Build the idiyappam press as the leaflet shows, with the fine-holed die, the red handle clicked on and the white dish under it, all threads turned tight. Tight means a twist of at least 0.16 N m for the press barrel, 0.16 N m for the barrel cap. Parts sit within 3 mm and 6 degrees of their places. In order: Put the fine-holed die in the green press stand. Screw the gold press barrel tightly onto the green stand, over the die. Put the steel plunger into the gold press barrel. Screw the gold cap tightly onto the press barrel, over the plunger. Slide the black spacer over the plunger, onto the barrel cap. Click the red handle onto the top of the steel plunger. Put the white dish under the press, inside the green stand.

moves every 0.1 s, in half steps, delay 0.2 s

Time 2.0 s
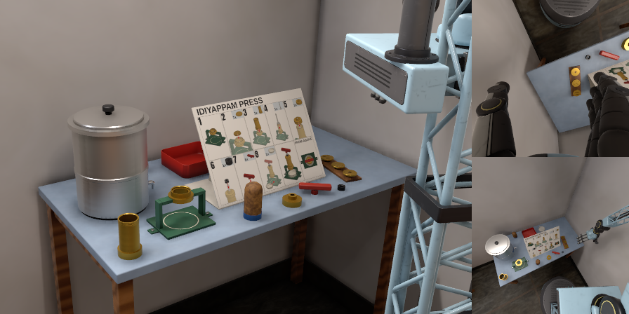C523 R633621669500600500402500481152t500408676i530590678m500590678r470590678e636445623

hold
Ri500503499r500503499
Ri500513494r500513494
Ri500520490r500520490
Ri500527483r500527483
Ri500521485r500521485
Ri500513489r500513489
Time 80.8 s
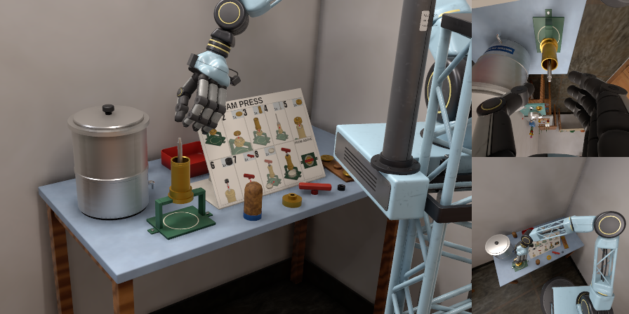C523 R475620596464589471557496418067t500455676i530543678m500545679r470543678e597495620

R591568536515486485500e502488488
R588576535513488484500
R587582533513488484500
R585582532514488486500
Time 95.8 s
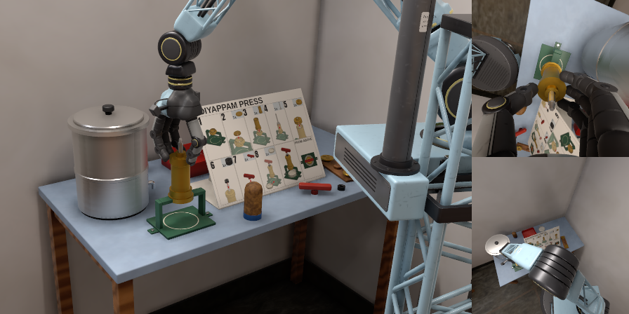C523 R468643590500600500428500569051t500465676i530525676m500539679r470526676e541488559

R496496500500582500500r500499500e481506456
R494496500500582500500
R494496500500582500500
R494496502501582502500
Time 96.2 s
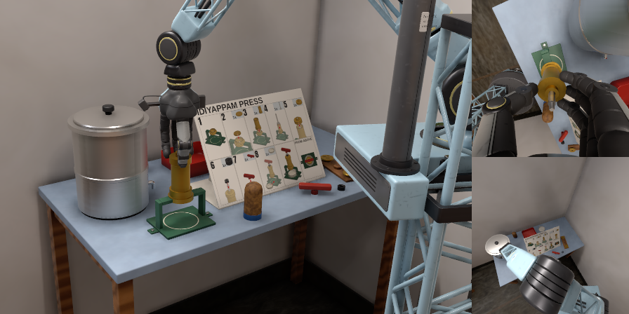C523 R468643590500600500481501598051t500465676i530525676m500539679r470526676e537489551

R494496502503582501500
R494496502500582500500t500515496i500501500m500481495r500499500
R494496502500580500500
R495496504500580500500
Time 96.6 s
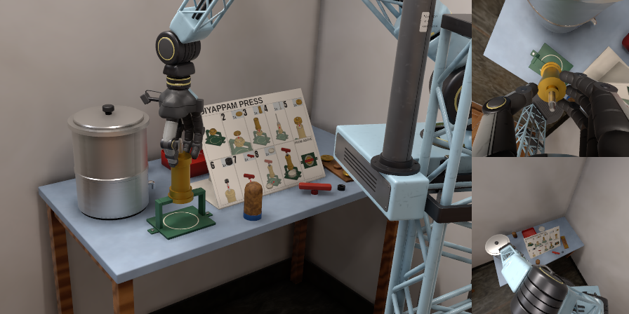C523 R468643590500600500534500594051t500465676i530525676m500539679r470526676e534491543

R495496504501582502500i500499500
R495496504501582502500
R496494506501580502500e482518458
R496496506500576500500
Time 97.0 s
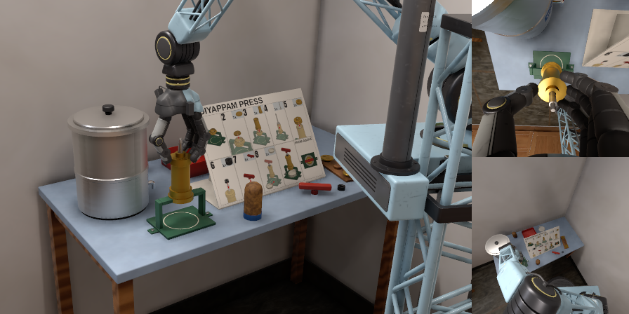C523 R467644590500600499581500558051t500465676i530526677m500540679r470527677e531494536

R497496503500566500500
R497494503501538502500
R497494503501512502500
hold
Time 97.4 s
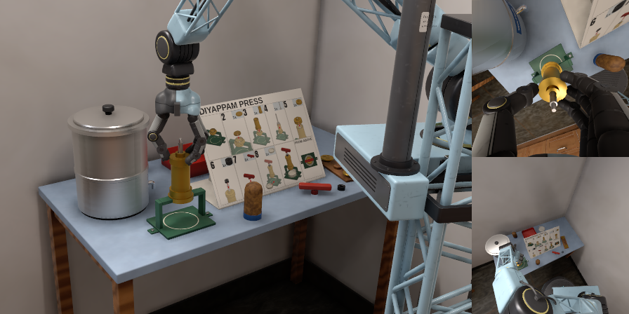C523 R467644591500600499600500503051t500466676i530526677m500540679r470527677e527498528

hold
R500498500500500500500
Rt500512496r500497499
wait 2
R500498500500500500500
